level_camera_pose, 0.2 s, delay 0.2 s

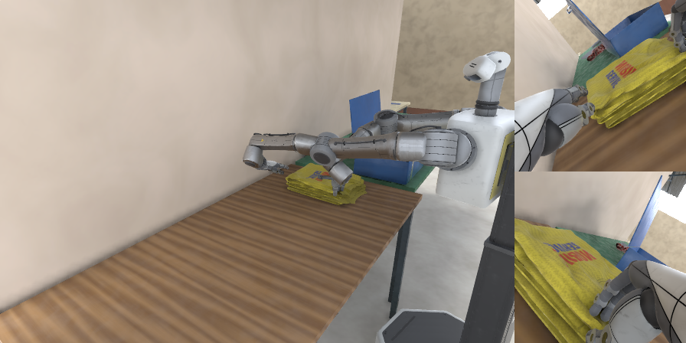R 357 676 1449, 1 94 33, 32 -31 89, 19, tips 16 34 134, 26 68 136, 6 71 136, -12 73 133. L 70 645 1495, 13 97 19, -58 23 -78, 39, tips 31 -105 101, 29 -155 104, 4 -166 110, -19 -157 106. Base. Camera 741, -1 36 93, 100 2 0
R589669612501594533532469589019t500500500i500500500m500500500r500500500 L517661624513597519442523422039t500500500i500500500m500500500r500500500 B500500500

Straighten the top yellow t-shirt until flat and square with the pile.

R589669611499597525532477592033t499492500i499508499m500505499r500503498 L517661624513597519442523421039r500500499
